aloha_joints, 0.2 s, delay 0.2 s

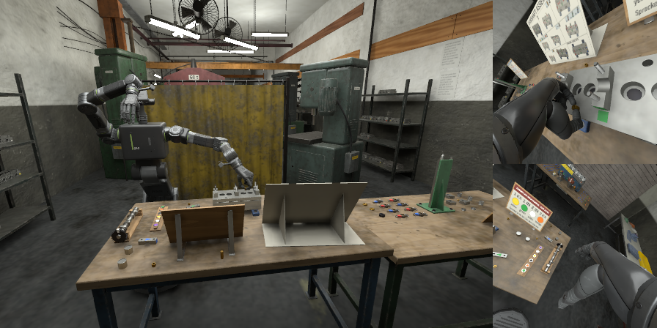R joints 134 2 -81 73 -88 100 -108, 429 81 500, 0 0 -100, 100 0 0, 96, tips 15 -12 123, 21 106 124, 4 106 125, -13 107 122, -28 104 102. L joints 50 72 -47 71 47 -59 42, 502 660 97, -2 12 -99, -77 -64 -7, 4, tips 18 -32 106, 18 -58 108, 6 -45 63, -10 -42 56, -22 -41 51. Torso joints 290. Base. Camera 1759 484 590, -96 14 -26, 14 99 -1
[0.868, 1.261, -0.813, 1.247, 0.824, -1.027, 0.730, 0.04, 0.018, -0.032, 0.106, 0.018, -0.058, 0.108, 0.006, -0.045, 0.063, -0.010, -0.042, 0.056, -0.022, -0.041, 0.051, 2.337, 0.035, -1.420, 1.282, -1.538, 1.742, -1.885, 1.00, 0.015, -0.012, 0.123, 0.021, 0.106, 0.124, 0.004, 0.106, 0.125, -0.013, 0.107, 0.122, -0.028, 0.104, 0.102, 0.290, 0.000, 0.000, 0.000]

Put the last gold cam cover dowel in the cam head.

[0.941, 1.323, -0.766, 1.401, 0.869, -1.190, 0.694, 0.13, 0.017, -0.027, 0.107, 0.017, -0.065, 0.108, 0.006, -0.043, 0.070, -0.010, -0.040, 0.061, -0.021, -0.040, 0.056, 2.337, 0.036, -1.420, 1.284, -1.537, 1.742, -1.885, 1.00, 0.015, -0.012, 0.123, 0.021, 0.106, 0.124, 0.004, 0.106, 0.125, -0.013, 0.107, 0.122, -0.028, 0.104, 0.102, 0.290, 0.000, 0.000, 0.000]
